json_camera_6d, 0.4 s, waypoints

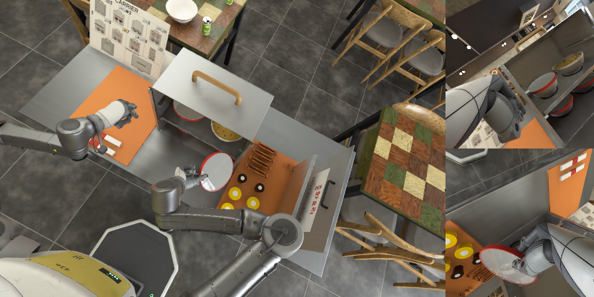R -75 102 861, 78 -9 62, -62 -29 73, 0, tips 17 42 134, 26 57 136, 6 58 135, -11 46 60. L -339 -125 872, 18 -5 98, -65 74 15, 0, tips 22 -47 87, 19 -51 134, 7 -47 80, -11 -44 72. Base. Camera 1077, 17 -33 -93
{"right": {"position": [-0.075, 0.102, 0.861], "rotation": [-0.113, 0.953, 0.280, -0.618, -0.288, 0.731], "gripper": 0.000, "thumb": [0.017, 0.042, 0.134], "index": [0.026, 0.057, 0.136], "middle": [0.006, 0.058, 0.135], "ring": [-0.011, 0.046, 0.060]}, "left": {"position": [-0.339, -0.125, 0.872], "rotation": [0.735, 0.670, -0.103, -0.653, 0.741, 0.154], "gripper": 0.000, "thumb": [0.022, -0.047, 0.087], "index": [0.019, -0.051, 0.134], "middle": [0.007, -0.047, 0.080], "ring": [-0.011, -0.044, 0.072]}, "base": [0.000, 0.000, 0.000]}

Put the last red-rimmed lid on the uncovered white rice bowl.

{"right": {"position": [-0.083, 0.082, 0.864], "rotation": [0.421, 0.894, 0.153, -0.545, 0.115, 0.831], "gripper": 0.001, "thumb": [0.019, 0.062, 0.126], "index": [0.023, 0.046, 0.130], "middle": [0.006, 0.049, 0.131], "ring": [-0.011, 0.046, 0.060]}, "left": {"position": [-0.338, -0.125, 0.872], "rotation": [0.735, 0.670, -0.103, -0.654, 0.741, 0.155], "gripper": 0.000, "thumb": [0.023, -0.048, 0.087], "index": [0.018, -0.051, 0.134], "middle": [0.007, -0.047, 0.080], "ring": [-0.011, -0.044, 0.072]}, "base": [0.000, 0.000, 0.001]}
